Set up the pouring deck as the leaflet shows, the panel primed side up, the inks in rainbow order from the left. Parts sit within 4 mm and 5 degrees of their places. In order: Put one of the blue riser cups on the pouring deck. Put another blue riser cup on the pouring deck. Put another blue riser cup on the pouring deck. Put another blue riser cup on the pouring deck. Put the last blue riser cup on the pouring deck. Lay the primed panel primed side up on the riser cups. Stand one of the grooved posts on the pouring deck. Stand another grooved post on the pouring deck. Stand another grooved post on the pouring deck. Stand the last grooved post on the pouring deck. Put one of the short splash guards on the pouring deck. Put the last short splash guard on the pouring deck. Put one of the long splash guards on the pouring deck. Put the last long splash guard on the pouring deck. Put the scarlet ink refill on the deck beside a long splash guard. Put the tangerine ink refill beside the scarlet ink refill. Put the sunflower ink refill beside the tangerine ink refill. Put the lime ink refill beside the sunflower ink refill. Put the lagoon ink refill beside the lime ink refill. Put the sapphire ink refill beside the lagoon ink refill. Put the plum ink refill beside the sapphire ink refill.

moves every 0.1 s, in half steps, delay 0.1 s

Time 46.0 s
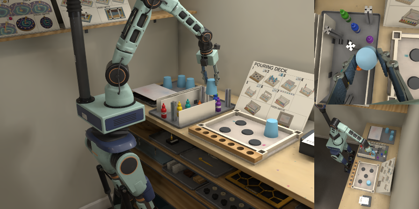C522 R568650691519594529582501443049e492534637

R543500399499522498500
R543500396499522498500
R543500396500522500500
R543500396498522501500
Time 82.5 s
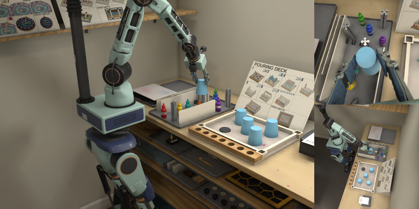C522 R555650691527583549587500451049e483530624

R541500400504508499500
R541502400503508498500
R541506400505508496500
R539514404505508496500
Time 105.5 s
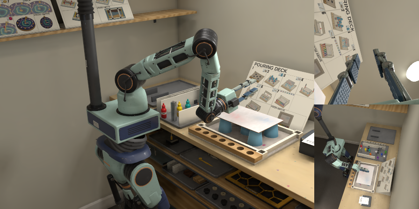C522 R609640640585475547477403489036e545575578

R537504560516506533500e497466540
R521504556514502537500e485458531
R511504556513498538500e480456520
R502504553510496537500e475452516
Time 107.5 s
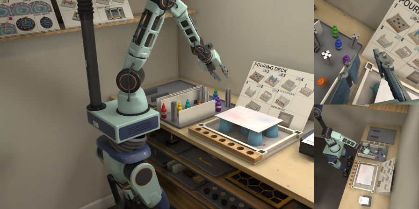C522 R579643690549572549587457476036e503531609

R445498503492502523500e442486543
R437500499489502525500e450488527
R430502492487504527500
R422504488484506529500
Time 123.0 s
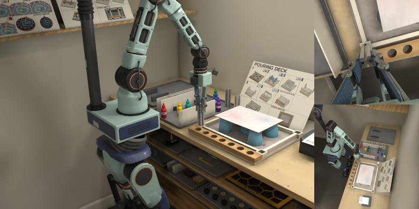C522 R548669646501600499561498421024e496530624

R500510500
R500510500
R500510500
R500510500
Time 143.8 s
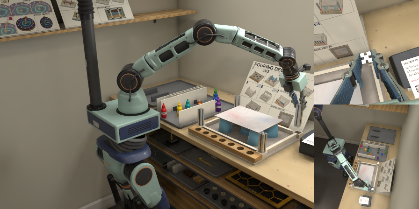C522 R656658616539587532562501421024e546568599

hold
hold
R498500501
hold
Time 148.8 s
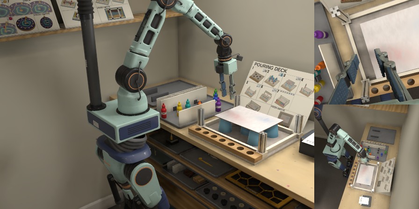C522 R580656659512599508559499420042e507535627

R406506554492500513500
R409512552494500512500
R409522552495500511500
R415538547494502509500
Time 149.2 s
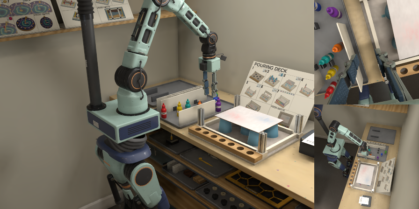C522 R562657670505600503559500419042e499533632

R428550540495502506500
R459554525498500504500
R483548510
R497526502
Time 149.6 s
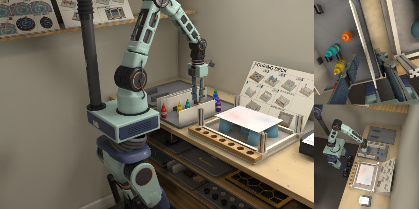C522 R548668678500600500559499419042e499535638

hold
hold
R500500500
R500506500500500500476
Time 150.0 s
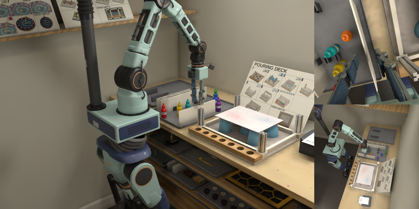C522 R547670678500600500559500419042e500536640

R501524502
R501540502
R501546502
R500538500
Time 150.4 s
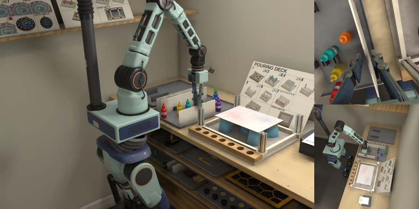C522 R547676678500600500559500419018e502539642

R499520498
hold
hold
hold
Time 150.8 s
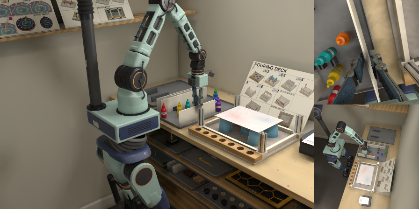C522 R547680678500600500559500419018e505541644

R500500500500500500482
hold
hold
hold
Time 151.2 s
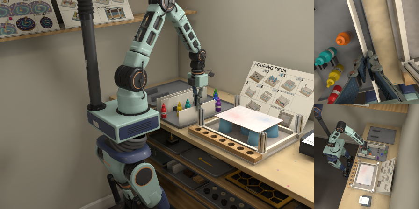C522 R547680678500600500559500419004e505541644

hold
hold
R500492500
R500466500
R501436502
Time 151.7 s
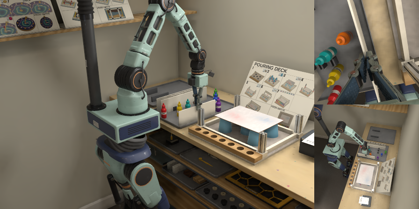C522 R547679678500600500559500419003e504540644

R504408499
R509396496500500503500
R518394491
R535404487497498502500
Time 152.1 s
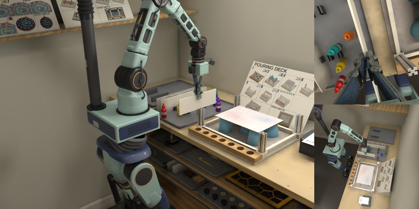C522 R548661678500600501559500419003e497534636

R559418479497496502500
R580446471498496504500
R594478463498498504500
R593504464497498502500
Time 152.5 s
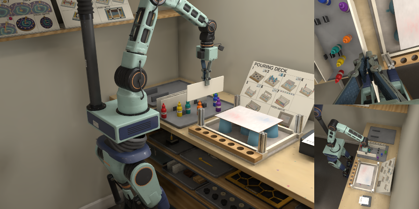C522 R560643674498600499561501420003e497532631

R568524475
R537528486
R514516495e508508511
hold
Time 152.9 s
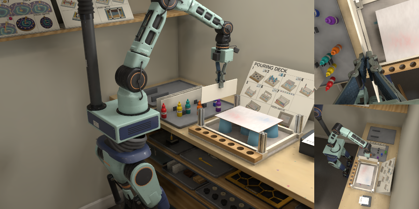C522 R575647668496600498561501421003e507537634

R500502500
hold
hold
R498504501
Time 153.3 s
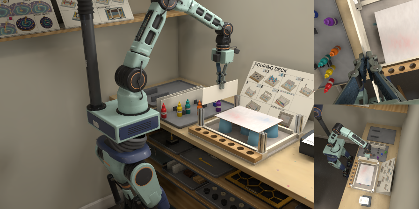C522 R575647668497600498561500421003e507538635

R498510501
R498512501
R500510500
R502510499
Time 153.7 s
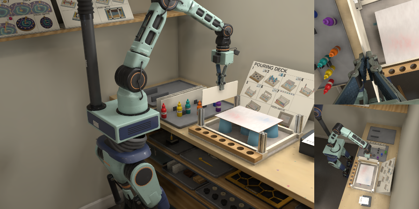C522 R575649668497600498561500421003e507538635

R502510499
R502512499
R500512500
R499512498
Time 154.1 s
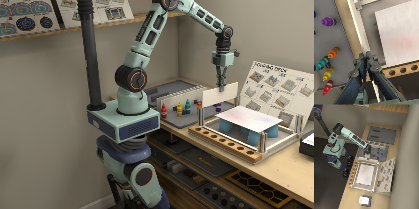C522 R576651668497600498561500421003e508539636

R499510498
R500508500
hold
R500502500
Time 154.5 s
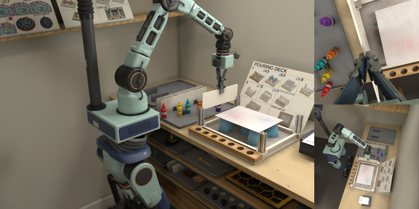C522 R575654667497600498561500421003e509539636

hold
hold
R499516498502500499500
R496534498504498495500
R496544498
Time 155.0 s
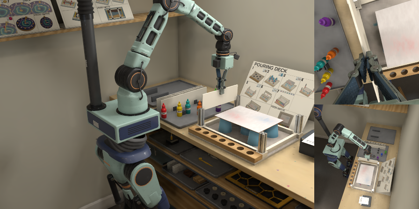C522 R575655667497600498561500421003e510540636

R497544500502500496500
R500546500
R500546500
R500540500
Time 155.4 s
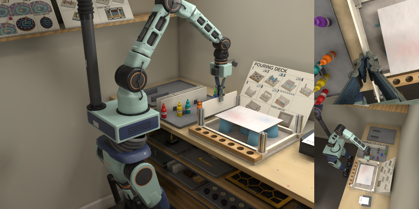C522 R575666667500600500562500421003e512542638

R499534498
R500518500
R500506500
hold
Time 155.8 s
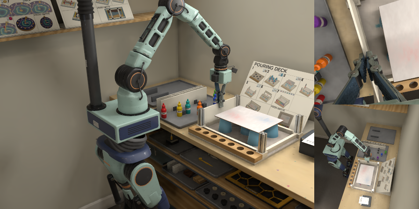C522 R575672667500600500562500421003e515544639

hold
R500500500
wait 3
R500500500500500500535
hold
hold
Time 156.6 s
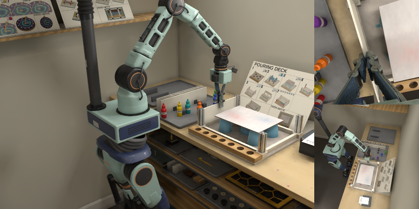C522 R575672667500600500562500421009e515544639

hold
hold
hold
R500490500
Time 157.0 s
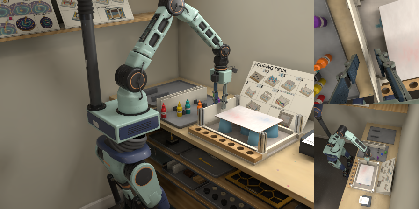C522 R575672667500600500562500421041e515544639

R500464500
R489444508
R458442528
R430454546
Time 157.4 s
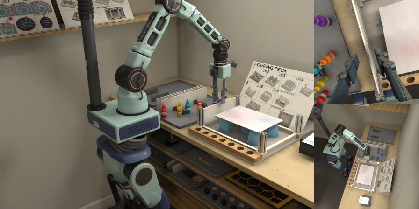C522 R573664668500600500562500421041e511541638

R414472555
R411486558500502500500
R411494561
R407496563500502503500
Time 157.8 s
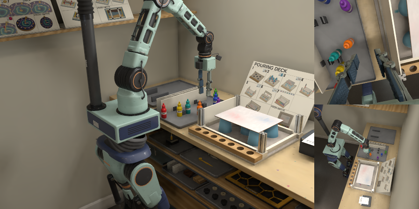C522 R557658679501600500561500421041e499535638

R409498559
R408500560
R409502559501502502500
R407504563
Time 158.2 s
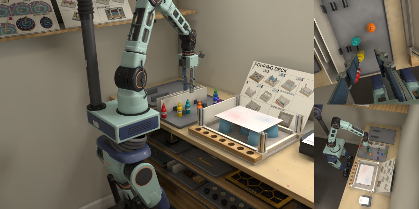C522 R534658694500600500560500420041e491534640

R411508561
R411516561
R414528558
R427542549501502502500
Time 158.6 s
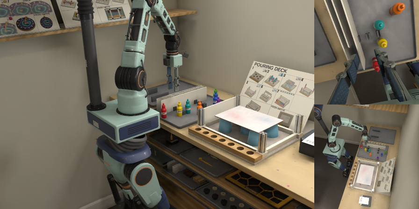C522 R515660707500600500560500420041e485534645

R456550528
R481544511
R497524502
R500506500
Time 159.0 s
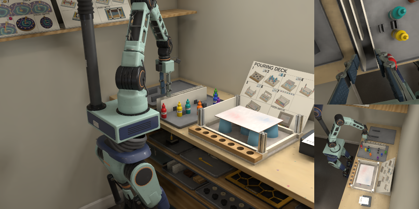C522 R506670713500600500559500419041e483539653

hold
hold
R500508497500500500460
R502514496
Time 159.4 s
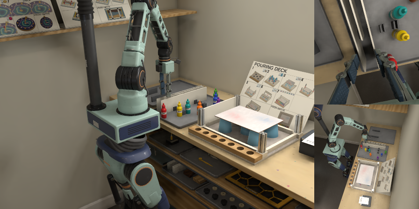C522 R506670713499600500559500419041e484539654

R502512496
R502504499
hold
R500502500
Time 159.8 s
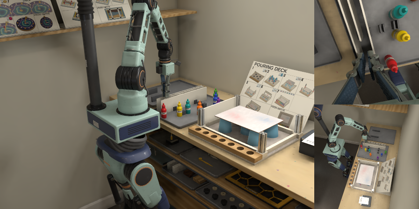C522 R506672712499600500559500419002e484539654

R500510500
R500520500
R501524502
R500524500
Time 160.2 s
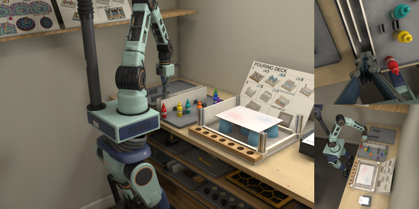C522 R506675712499600500559500419000e485540656

R500514500
hold
hold
R502500503500498500513
R506500505
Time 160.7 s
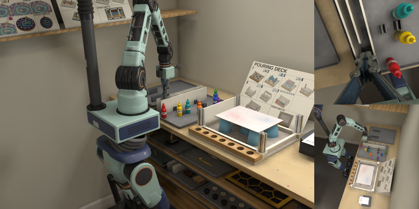C522 R506678712499600500559500419000e485542658

R512500509
R514500512
R515502511
R517500513
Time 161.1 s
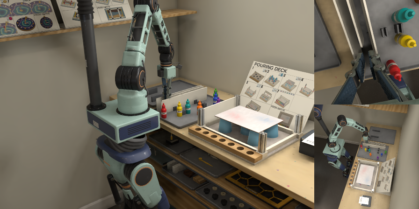C522 R508678714499600500560500420013e487543659

R517500513
R517500513
R521502515
R524500519
